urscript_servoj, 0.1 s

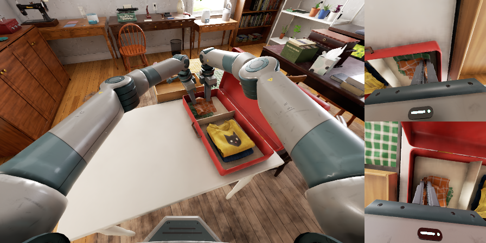R joints 91 3 -120 30 -69 80 97, 815 -159 39, -2 -12 -99, -95 -30 6, 11. L joints 81 -1 -84 39 92 -73 -34, 789 -72 39, 5 -31 -95, 95 30 -5, 10. Torso joints 642. Base. Head 0 48. Camera 136 -1 585, 66 0 -75, 0 -100 0
servoj([1.5837, 0.0487, -2.0999, 0.5174, -1.1988, 1.3932, 1.6913]) # right
rq_move(234) # right
servoj([1.4155, -0.0178, -1.4730, 0.6833, 1.6086, -1.2736, -0.5989]) # left
rq_move(234) # left
set_torso([0.642])
set_base([0.000, 0.000, 0.0000])
set_head([-0.0007, 0.8378])

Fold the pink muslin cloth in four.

servoj([1.5876, 0.0536, -2.1009, 0.5310, -1.2015, 1.3844, 1.6997]) # right
rq_move(222) # right
servoj([1.4156, -0.0225, -1.4718, 0.6705, 1.6103, -1.2756, -0.6072]) # left
rq_move(220) # left
set_base([0.000, 0.000, 0.0001])
